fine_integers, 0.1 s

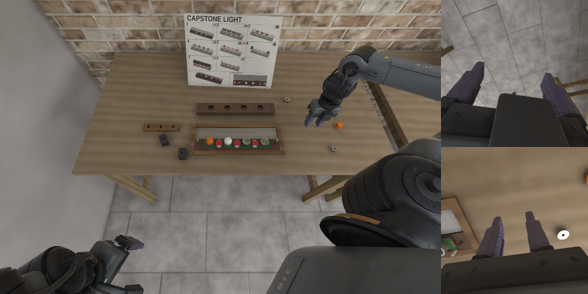R 173 -632 916, -1 0 -100, -79 -61 1, 36. L 340 121 1077, 0 0 -100, 20 -98 0, 94. Base. Head -52 63. Camera 199 -50 1568, 28 -36 -89, -79 -62 0
17338,-63245,91612,28171,-13811,-57,3619,33983,12068,107695,31240,3089,-51,9400,0,0,0,-9058,11001

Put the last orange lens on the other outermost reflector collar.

13767,-67284,91496,28176,-13780,-45,3620,34002,12056,107699,31247,3089,-44,9400,18,12,1,-9037,11001
